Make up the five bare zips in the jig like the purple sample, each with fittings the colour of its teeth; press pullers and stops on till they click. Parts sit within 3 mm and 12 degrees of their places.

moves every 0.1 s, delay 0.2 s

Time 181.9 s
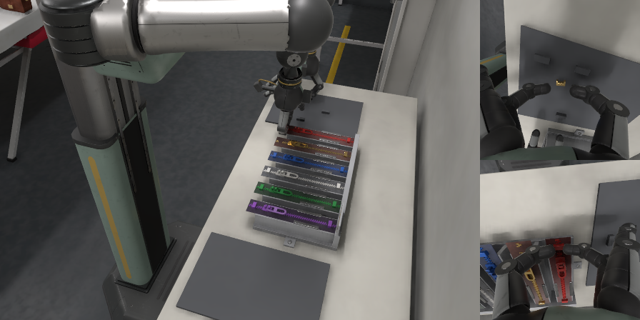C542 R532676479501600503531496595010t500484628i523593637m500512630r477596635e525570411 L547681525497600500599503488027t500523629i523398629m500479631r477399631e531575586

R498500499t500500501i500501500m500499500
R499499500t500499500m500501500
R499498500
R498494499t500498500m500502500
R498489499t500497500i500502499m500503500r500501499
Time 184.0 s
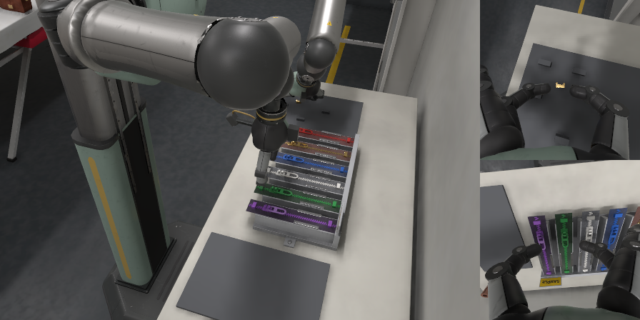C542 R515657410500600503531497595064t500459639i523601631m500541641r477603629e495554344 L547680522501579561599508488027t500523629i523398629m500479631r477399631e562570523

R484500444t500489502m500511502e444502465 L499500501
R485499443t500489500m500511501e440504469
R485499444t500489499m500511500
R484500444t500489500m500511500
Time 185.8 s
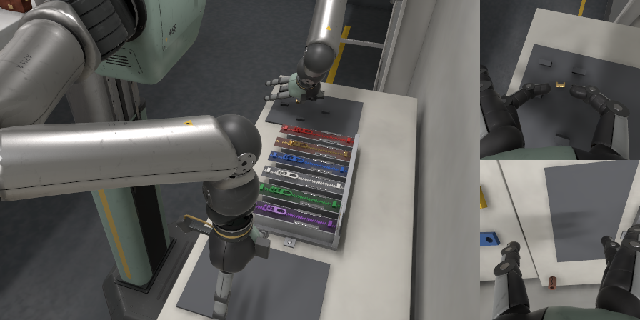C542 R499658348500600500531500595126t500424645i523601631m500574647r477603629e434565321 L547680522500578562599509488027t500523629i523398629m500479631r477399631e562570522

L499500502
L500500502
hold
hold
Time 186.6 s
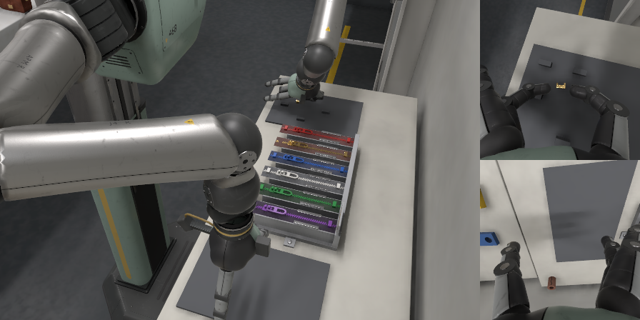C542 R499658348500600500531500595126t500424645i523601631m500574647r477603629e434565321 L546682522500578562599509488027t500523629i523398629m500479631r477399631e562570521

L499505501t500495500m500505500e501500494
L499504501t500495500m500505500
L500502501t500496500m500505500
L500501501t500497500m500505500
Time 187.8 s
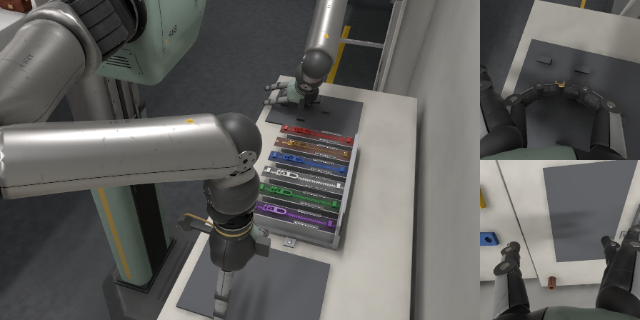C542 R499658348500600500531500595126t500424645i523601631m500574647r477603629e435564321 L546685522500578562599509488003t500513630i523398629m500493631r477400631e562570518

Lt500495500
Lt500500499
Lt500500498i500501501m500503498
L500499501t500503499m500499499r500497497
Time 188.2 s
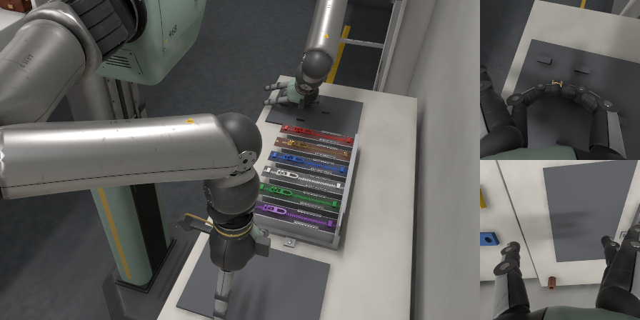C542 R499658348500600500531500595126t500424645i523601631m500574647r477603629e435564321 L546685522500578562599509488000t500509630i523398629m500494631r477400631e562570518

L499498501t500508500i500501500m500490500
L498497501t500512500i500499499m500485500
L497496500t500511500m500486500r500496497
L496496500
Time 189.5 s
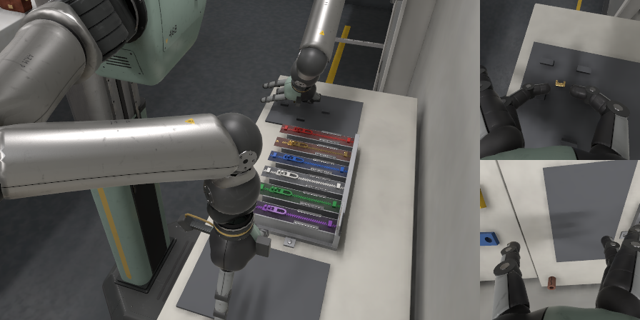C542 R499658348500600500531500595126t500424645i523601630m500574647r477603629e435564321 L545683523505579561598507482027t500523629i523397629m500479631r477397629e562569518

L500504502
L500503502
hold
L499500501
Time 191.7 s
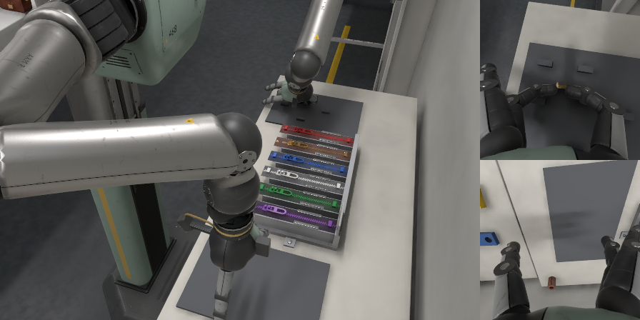C542 R499658348500600500531500595126t500424645i523602630m500574647r477603629e435564321 L545685523509579561597506478010t500517629i523406636m500489630r477405635e562571517

L500497501i500502501r500503502
L499496501499500500500
L499495502494500501500
L500495503488499503500
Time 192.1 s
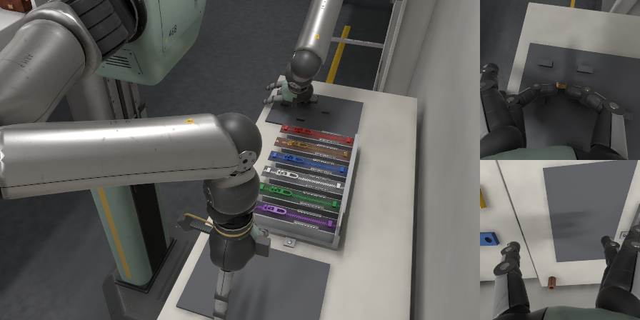C542 R499658348500600500531500595126t500424645i523602630m500574647r477603629e435564321 L545685523509579561597506478010t500517629i523408637m500489631r477407637e562571517

R499498502 L500496504481499505500
L500497505475498506500e483475584
L499497504473498506500e472479588
L499498503473498506500e461491587
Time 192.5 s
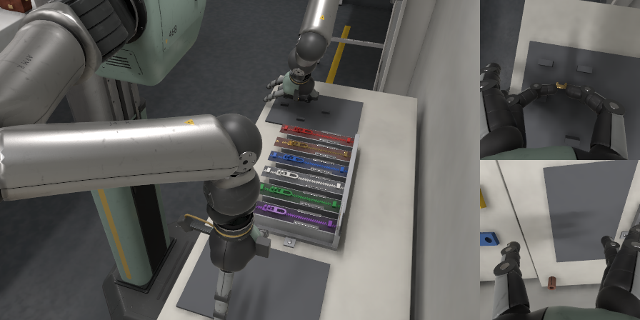C542 R499658348500600500531500595126t500424645i523602630m500574647r477603629e435564321 L545683523505588547597507478010t500517629i523409638m500489631r477409638e561564533

L499500502474498506500
L500500502473498506500
L500500502472499506500
L500501502470499507500e437532556
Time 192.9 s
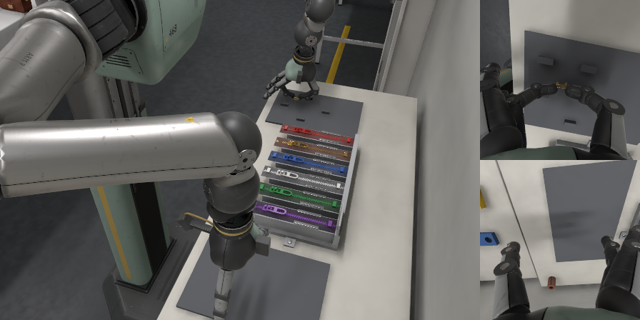C542 R499658348500600500531500595126t500424645i523602630m500574647r477603629e435564321 L545682524495599509597507479010t500517629i523409638m500489631r477409638e544560571

L501502502470498507500
L500502504474498506500
L501502502479498504500e479511510
L500502501485499503500
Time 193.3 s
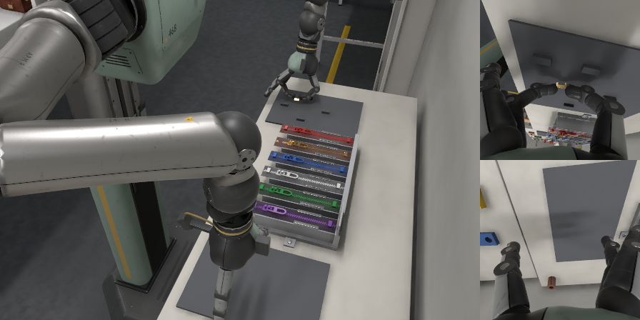C542 R499658349500600500531500595126t500424645i523602630m500574647r477603629e435564321 L545683524485593466597507478010t500517629i523409638m500489631r477409638e518571595

L499502501490500502500
L500502501495499501500
L499502501
Le501502499
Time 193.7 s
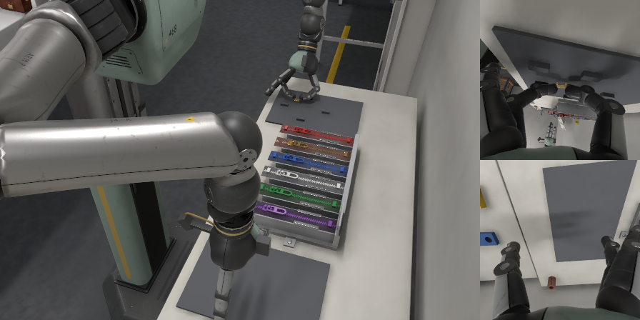C542 R499658348500600500531500595126t500424645i523602630m500574647r477603629e435564321 L546684524482581445597507477010t500517629i523409638m500489631r477409638e513574598

L498501500
hold
Lt500498500m500504498
hold
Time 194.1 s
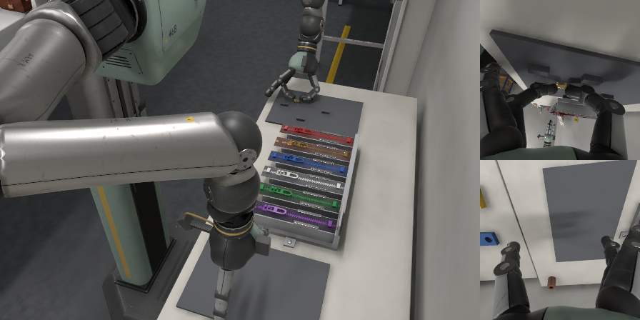C542 R499658348500600500531500595126t500424645i523602630m500574647r477603629e435564321 L546685524482581444597507478010t500516629i523409638m500489631r477409638e512575599

hold
Lt500499500m500502499
Lt500500499m500501500
Lt500501500m500499500
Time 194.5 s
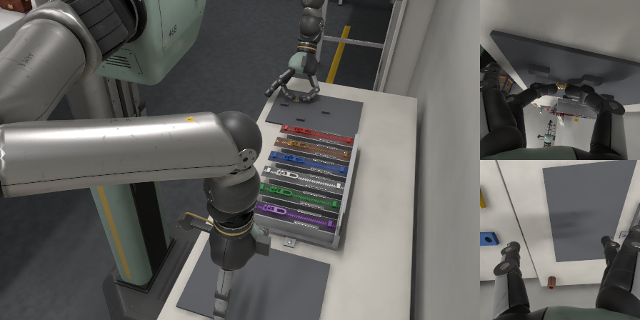C542 R499658349500600500531500595126t500424645i523602630m500574647r477603629e435564321 L546685524482581444597507478010t500516629i523409638m500489631r477409638e512575599

hold
Lt500502500m500498500
Lt500502500m500498500
Lt500505500i500499500m500494500r500499500
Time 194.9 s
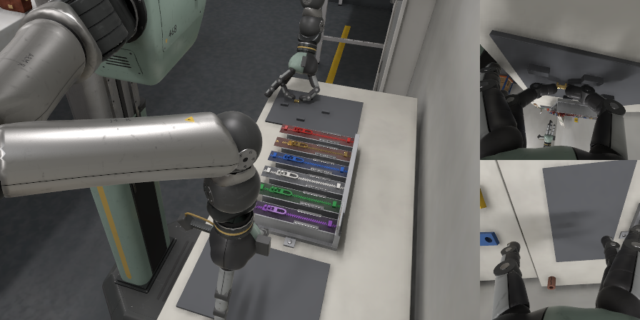C542 R499658348500600500531500595126t500424645i523602630m500574647r477603629e435564321 L545685524482581444597507478011t500517629i523409638m500488631r477409638e513575598

Lt500507500i500493495m500491500r500494496
Lt500505500i500491493m500493500r500492494
Lt500502500i500492493r500495496
Li500494495r500496497
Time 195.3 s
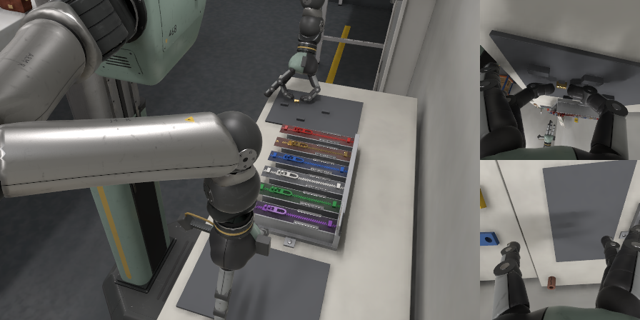C542 R499658348500600500531500595126t500424645i523602630m500574647r477603629e435564321 L545685524482581444597507478020t500521629i523407637m500483631r477406636e513575598

Lr500496496
L500498500r500496496
L500496500
L499494500501501500500
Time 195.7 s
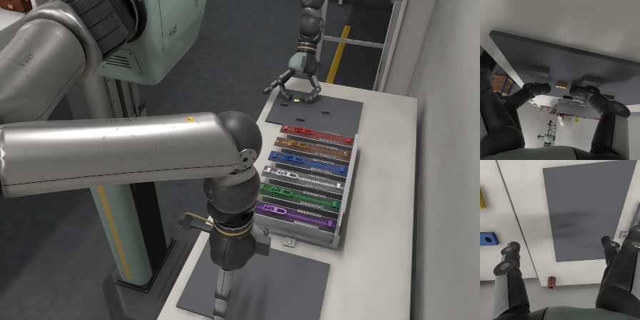C542 R499658348500600500531500595126t500424645i523602630m500574647r477603629e435564321 L545685524482581444597507478026t500523628i523398630m500479631r477400632e512575598

L498493500504501499500
L499493500509500497500i500499500
L499495499514501496500
Re501500499 L498498498519501495500e513500494
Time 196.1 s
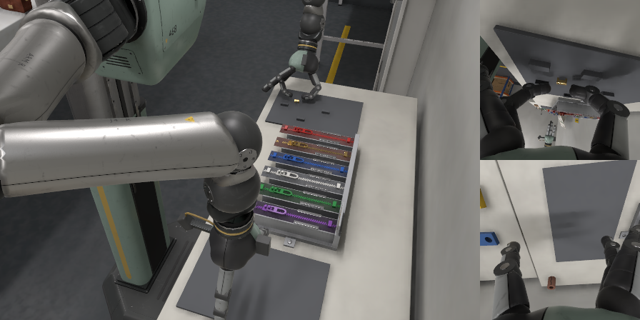C542 R499658349500600500531500595126t500424645i523602630m500574647r477603629e435564321 L546683524482582446597507478026t500523629i523398629m500479631r477398629e512574599

L498499498522501494500
L498499498522501494500i500499499
L500498498521502494500e534497478
L499499499518502495500
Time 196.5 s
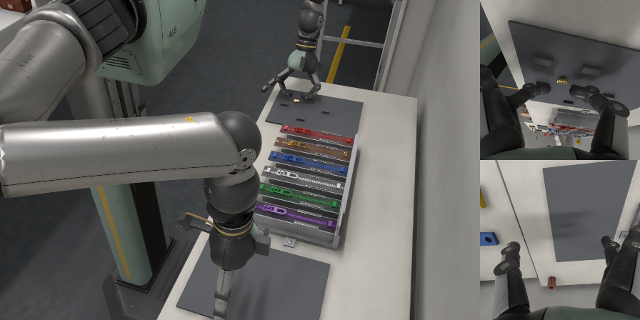C542 R499658348500600500531500595126t500424645i523602630m500574647r477603629e435564321 L545682524488595470598506478026t500523629i523399630m500479631r477398629e516574597

L498499499515501496500
L500499500510500497500
hold
hold
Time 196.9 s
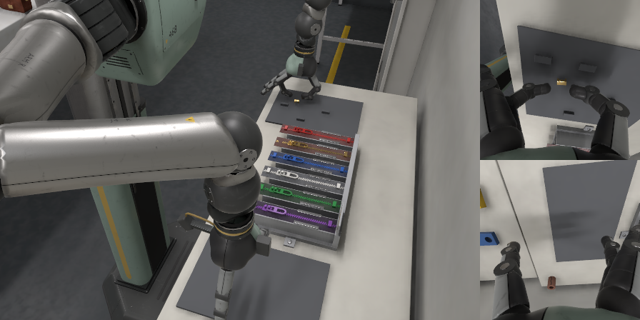C542 R499658348500600500531500595126t500424645i523602630m500574647r477603629e435564321 L545682524495600497597504478026t500523629i523399631m500479631r477398629e530573588

L498499501501500500500
hold
hold
hold
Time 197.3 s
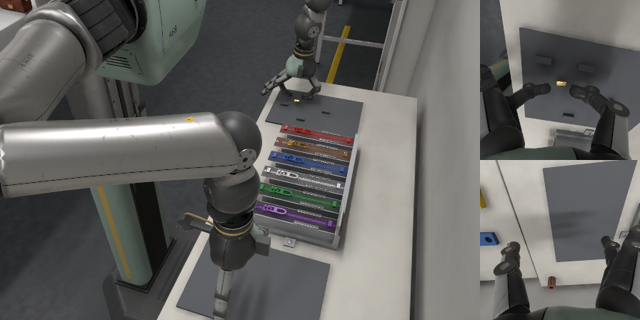C542 R499658348500600500531500595126t500424645i523602630m500574647r477603629e435564321 L545681524496600501598504478026t500523629i523399631m500479631r477398629e532573585

hold
L499503500499497500500
L499506500499495500500t500498500m500502499
L499506500500496499500t500495500m500505499
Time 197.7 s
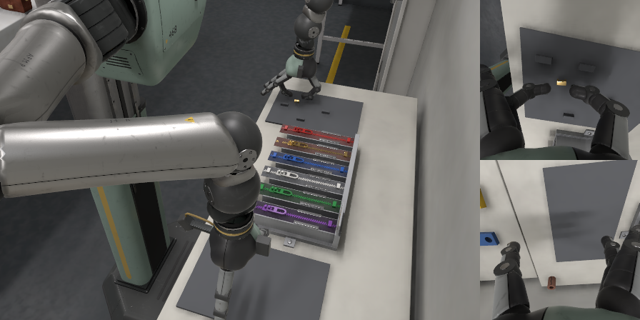C542 R499658348500600500531500595126t500424645i523602630m500574647r477603629e435564321 L545681524496600501597504478026t500523629i523399631m500479631r477398629e533573585

L499505500m500505500
L499504500500500500500t500496500m500505500
Lt500497500m500505500
L499501501t500497500m500505500
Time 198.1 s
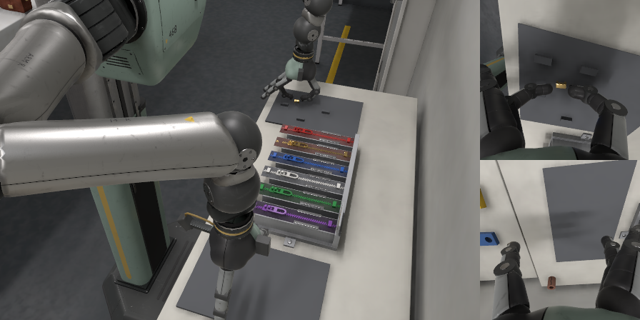C542 R499658348500600500531500595126t500424645i523602630m500574647r477603629e435564321 L545684524497600501599503483020t500520629i523399631m500483630r477398629e533574585

L499500501t500497500m500505500
Lt500496500m500505500
L499498500t500500499m500501499
Lt500499499i500501501m500503498r500503503
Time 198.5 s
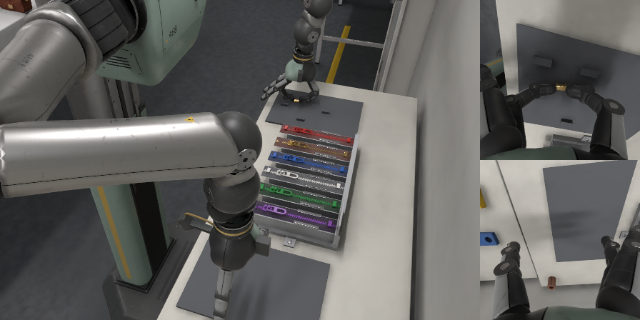C542 R499658348500600500531500595126t500424645i523602630m500574647r477603629e435564321 L545685524497600501599503483012t500517629i523399631m500488631r477398629e533574585

L499499500i500503502r500504504
Lt500498499i500503503m500504499r500506505
L499498501i500503502r500506505
Li500505504r500504503
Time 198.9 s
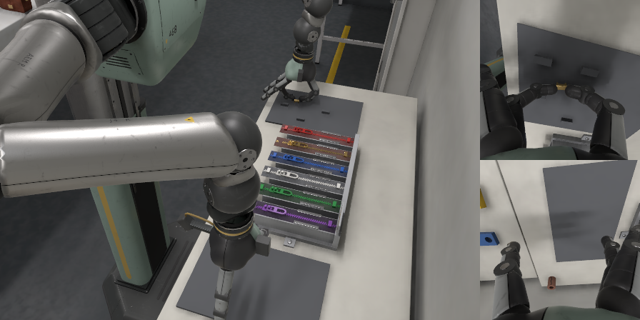C542 R499658348500600500531500595126t500424645i523602630m500574647r477603629e435564321 L545685524497600501599503483010t500517629i523400632m500489630r477399631e533574585

L499498500r500504503
Li500505503
hold
hold
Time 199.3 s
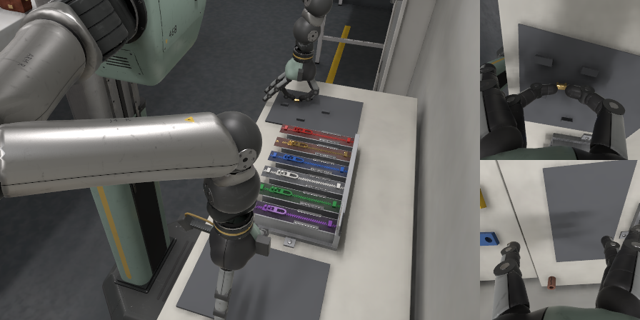C542 R499658348500600500531500595126t500424645i523602630m500574647r477603629e435564321 L545684524497600500599503483010t500517629i523405636m500489631r477405635e533574585

hold
L499495501
L499490500
L499484499500499500500
L498480496500496500500
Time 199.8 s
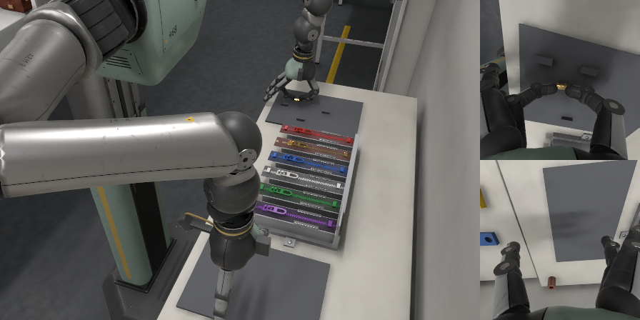C542 R499658348500600500531500595126t500424645i523602630m500574647r477603629e435564321 L545683524497600501598503483010t500517629i523409637m500489631r477407637e533574585

L495475484500489500500
Re502500500 L491473471501481500500e520488481
L488480460501473500500e531489468
L486489452500468500500e535494460
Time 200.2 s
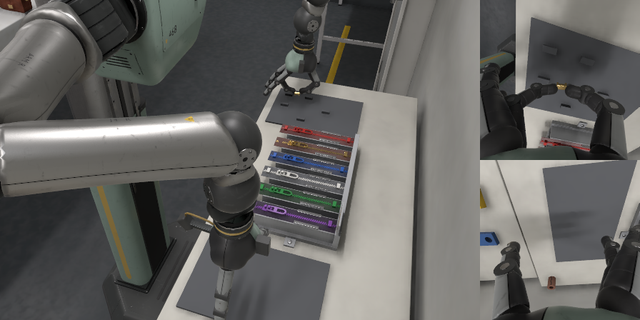C542 R499658349500600500531500595126t500424645i523602630m500574647r477603629e435564321 L544675521497600500600503491010t500517629i523409637m500489631r477407637e533571585

L484495449500466501500e536500451
L483498449500465500500e534502447
L483500449500464500500e530504444
L484500449499464500500e525505442
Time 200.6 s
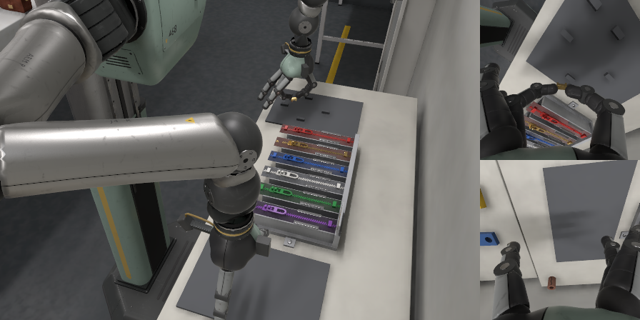C542 R499658348500600500531500595126t500424645i523602630m500574647r477603629e435564321 L539669500497600499593504536010t500517629i523409637m500489631r477407637e547568568

L485500449499465500500e520505441
L486502453499467500500e514504444
L488504461499472499500e509498449
L490506472499479499500e505498460
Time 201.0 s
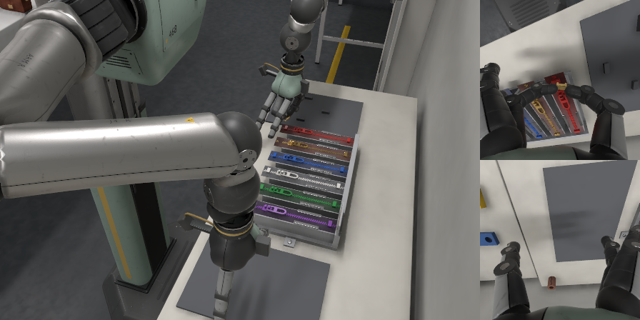C542 R499658348500600500531500595126t500424645i523602630m500574647r477603629e435564321 L532669477498600497562504578010t500517629i523409637m500489631r477407637e559570542

L493506483499487500500
L497507492500493500500
L499504499
L499501501499500500500
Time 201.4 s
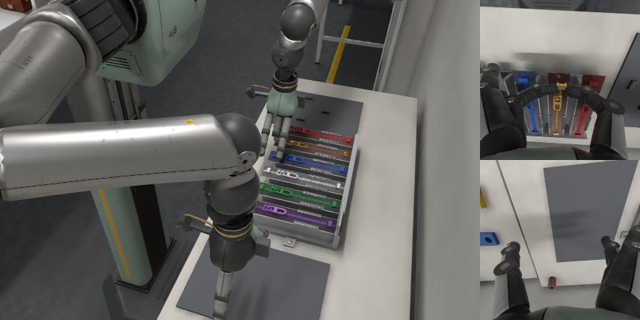C542 R499658348500600500531500595126t500424645i523602630m500574647r477603629e435564321 L527672463499600496533504594010t500517629i523409637m500489631r477407637e562570524

hold
hold
L500501501
L500503500
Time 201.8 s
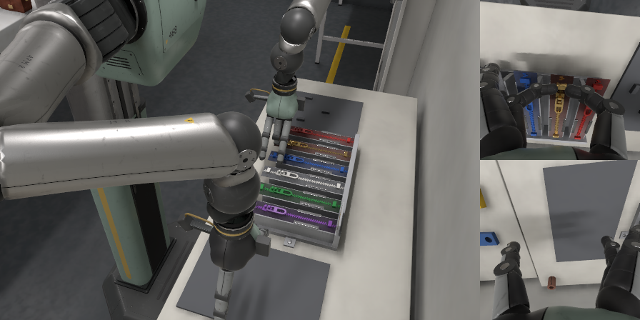C542 R499658348500600500531500595126t500424645i523602630m500574647r477603629e435564321 L527673462499600495531505595010t500517629i523409637m500489631r477407637e562571523

L499504500
L499504501
hold
L500501503
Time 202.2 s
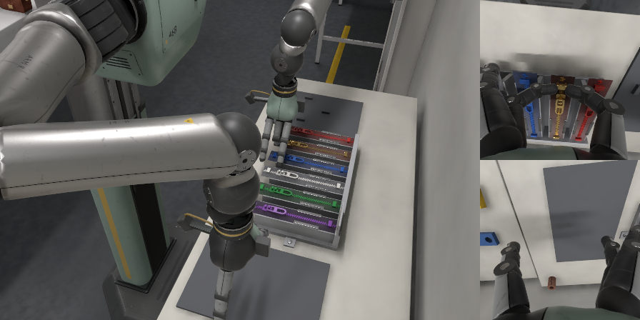C542 R499658348500600500531500595126t500424645i523602630m500574647r477603629e434564321 L527674462499600495531505595010t500517629i523409637m500489631r477407637e562572523

hold
L499500502
L499501502
L499502501
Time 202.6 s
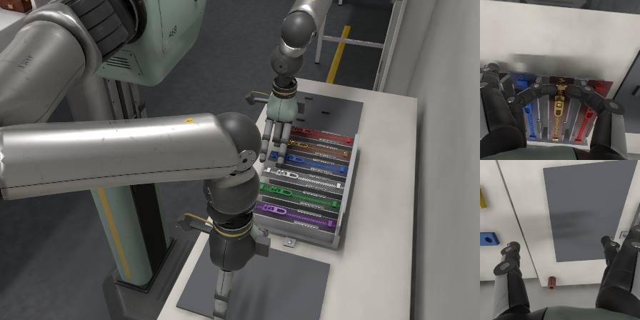C542 R499658348500600500531500595126t500424645i523602630m500574647r477603629e434564321 L528675462499600495531505595010t500517629i523409637m500489631r477407637e562573523

L499502501
L499502501
L499502501
hold
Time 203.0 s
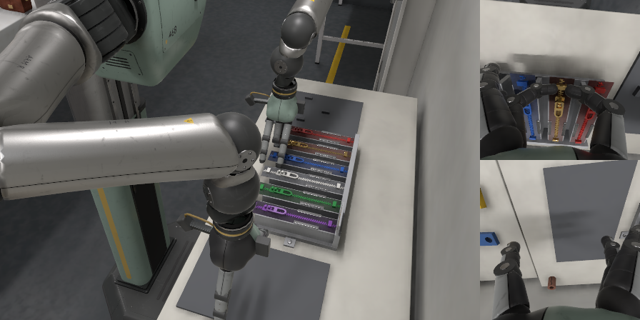C542 R499658348500600500531500595126t500424645i523602630m500574647r477603629e435564321 L527676462500600495531505595010t500517629i523409637m500489631r477407637e562574523

hold
Lt500499500m500502499
L499500502t500500501m500501500
L499499502t500501500m500499500
L499498501
L499494501t500502500m500498500
L499489501t500503500i500497498m500496500r500498498
L499483501t500506500i500493495m500492500r500494496
L500476501t500506500i500492495m500492500r500493494
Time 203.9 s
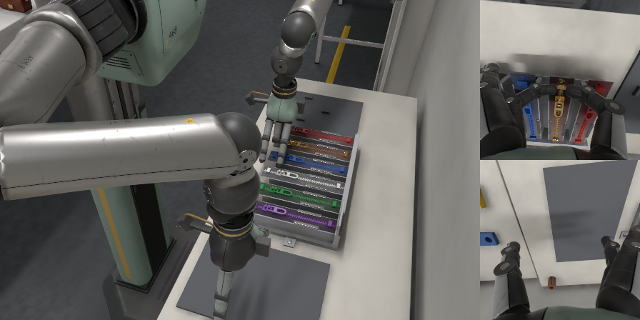C542 R499658348500600500531500595126t500424645i523602630m500574647r477603629e435564321 L527674462499600495531505595013t500518629i523408637m500487631r477407637e562572524

L500465501501500500500t500504500i500493495r500493495e499471501
L500454501t500501500i500495496e495451497
L500446500502500500500r500497497e492444500
L502445501502499500500e486444503
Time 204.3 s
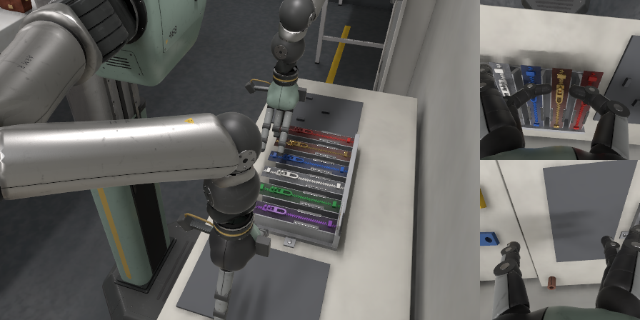C542 R499658348500600500531500595126t500424645i523602630m500574647r477603629e434564321 L527664463499600495531504595025t500523629i523400632m500480631r477401632e562565524

L507453502502499500500e485452507
L510467502502500500500t500501500m500499500
L512484502t500505500m500495500
L512496502501500500500t500508500m500492500
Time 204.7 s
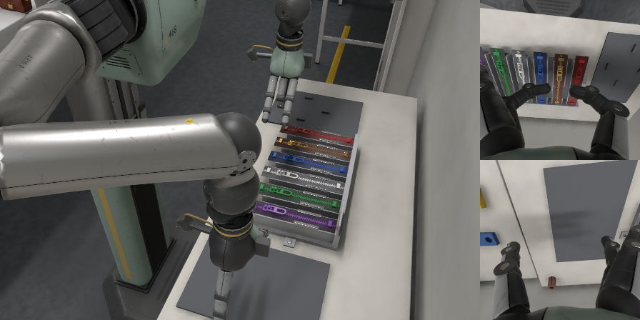C542 R499658348500600500531500595126t500424645i523602630m500574647r477603629e435564321 L529640463500600498531501595026t500523629i523398629m500479631r477398629e556538527

L507501502501500500500t500511502m500490501
Lt500512506m500489505
Lt500512510m500488510
Lt500512513m500488513
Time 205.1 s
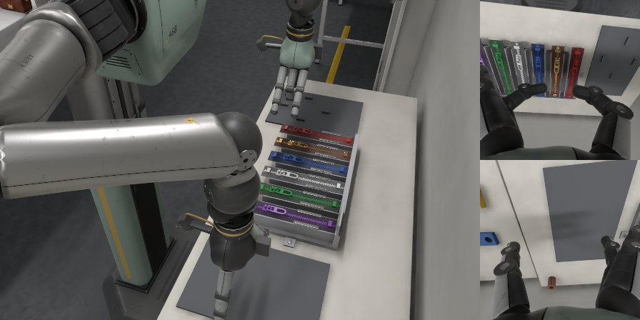C542 R499658348500600500531500595126t500424645i523602630m500574647r477603629e435564321 L534638463500600500531500595040t500529629i523398629m500472631r477398629e555538528

Lt500512511
Lt500512507m500490506
Lt500511503m500489503
Lt500511501m500488501
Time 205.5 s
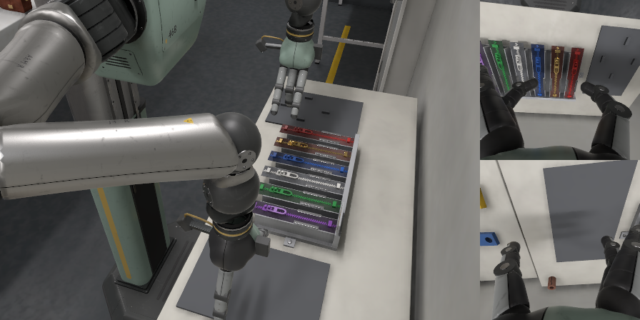C542 R499658348500600500531500595126t500424645i523602630m500574647r477603629e435564321 L533638463500600500531500595070t500544642i523398629m500457644r477398629e555538528

Lt500511500m500488500
Lt500511499m500489499
Lt500510500m500488500
Lt500513499m500489500
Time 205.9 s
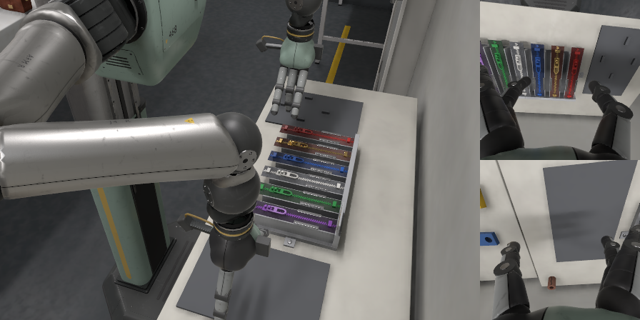C542 R499658348500600500531500595126t500424645i523602630m500574647r477603629e435564321 L534638463500600500531500595097t500558646i523398629m500444647r477398629e555538528

Lt500509501m500489500
Lt500505501m500494500
Lt500504500
Lt500503499
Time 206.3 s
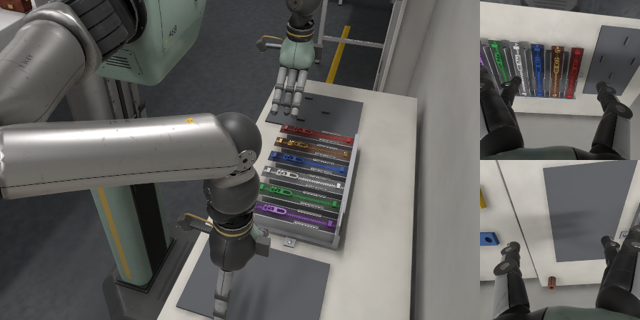C542 R499658348500600500531500595126t500424645i523602630m500574647r477603629e435564321 L534638463500600500531500595125t500571645i523398629m500429647r477398629e555538528

hold
hold
hold
hold
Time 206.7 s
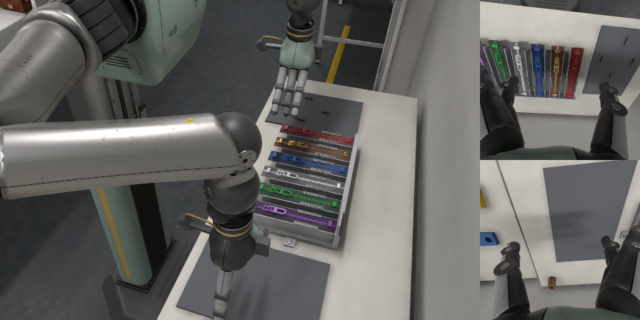C542 R499658348500600500531500595126t500424645i523602630m500574647r477603629e435564321 L534638463500600500531500595126t500575645i523398629m500426647r477398629e555538528

hold
hold
hold
hold
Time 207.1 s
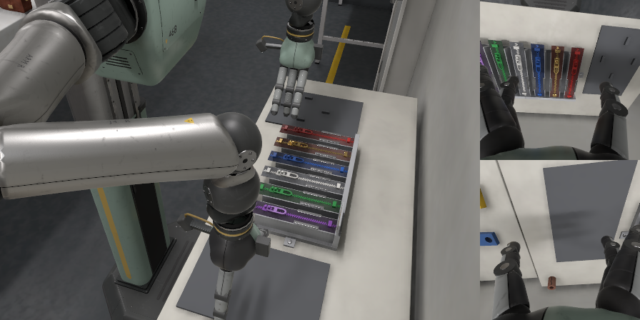C542 R499658348500600500531500595126t500424645i523602630m500574647r477603629e435564321 L534638463500600500531500595126t500575645i523398629m500426647r477398629e555538528

hold
hold
hold
hold
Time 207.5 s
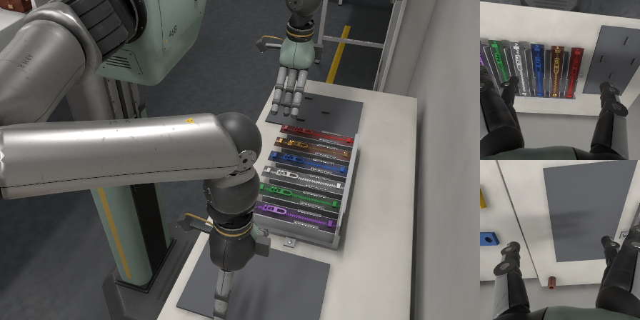C542 R499658348500600500531500595126t500424645i523602630m500574647r477603629e435564321 L534638463500600500531500595126t500575645i523398629m500426647r477398629e555538528

done
